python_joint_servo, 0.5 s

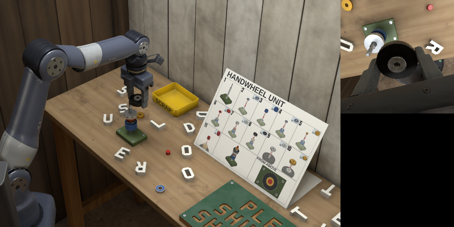R joints 50 35 64 1 81 -1, 392 -391 1021, 1 1 -100, -76 -65 -1, 57. Torso joints 458. Base. Camera -1140 -375 2153, 79 -6 -61, -8 -100 0
arm.servo_j([0.872, 0.613, 1.121, 0.010, 1.406, -0.010])
arm.gripper.move(0.057)
torso.move(0.458)
base.move(0.000, 0.000, 0.000)

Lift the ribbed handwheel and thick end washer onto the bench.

arm.servo_j([0.983, 0.695, 1.295, 0.006, 1.154, -0.007])
arm.gripper.move(0.047)
